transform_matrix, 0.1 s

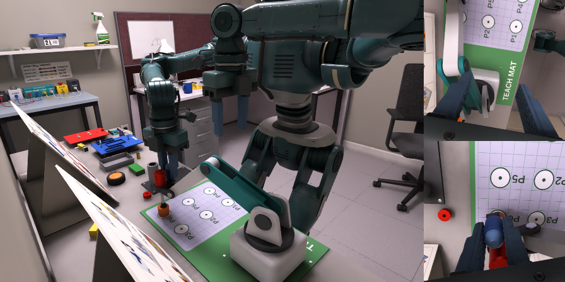R 494 -18 114, 0 1 -100, -27 96 1, 22. L 419 136 260, 1 0 -100, -100 7 -1, 56. Base. Camera 803 519 452, -60 -70 -38, -75 66 -3
right matrix: -0.963 -0.269 -0.004 0.494 -0.269 0.963 0.011 -0.018 0.000 0.012 -1.000 0.114; gripper: 0.022
left matrix: -0.073 -0.997 0.007 0.419 -0.997 0.073 0.005 0.136 -0.005 -0.007 -1.000 0.260; gripper: 0.056
base: 0.000 0.000 0.000

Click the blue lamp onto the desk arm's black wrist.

right matrix: -0.963 -0.268 -0.003 0.494 -0.268 0.963 0.012 -0.018 -0.001 0.012 -1.000 0.111; gripper: 0.013
left matrix: -0.073 -0.997 0.007 0.420 -0.997 0.073 0.005 0.136 -0.005 -0.007 -1.000 0.261
